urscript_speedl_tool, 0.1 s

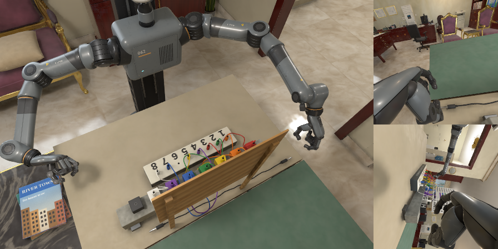R -412 896 294, 55 42 -72, 84 -30 46, 12, tips 17 26 107, 26 66 109, 6 44 75, -13 40 67. L 517 918 470, -36 91 -22, -68 -9 73, 13, tips 17 -26 107, 26 -67 109, 6 -44 75, -13 -40 67. Base. Camera 1896, 3 86 52, 100 -3 0

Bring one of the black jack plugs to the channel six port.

speedl(in_tool([0.000, 0.000, 0.000, 0.00, 0.00, 0.00]), a=5) # right
rq_move(222) # right
set_thumb([0.000, 0.000, 0.000]) # right
set_index([0.000, 0.000, 0.000]) # right
set_middle([0.000, 0.000, 0.000]) # right
set_ring([0.000, 0.000, 0.000]) # right
speedl(in_tool([-0.080, -0.046, 0.196, 0.00, 0.00, 0.00]), a=5) # left
rq_move(218) # left
set_thumb([0.000, 0.000, 0.000]) # left
set_index([0.000, 0.000, 0.000]) # left
set_middle([0.000, 0.000, 0.000]) # left
set_ring([0.000, 0.000, 0.000]) # left
set_base([0.000, 0.000, 0.00])
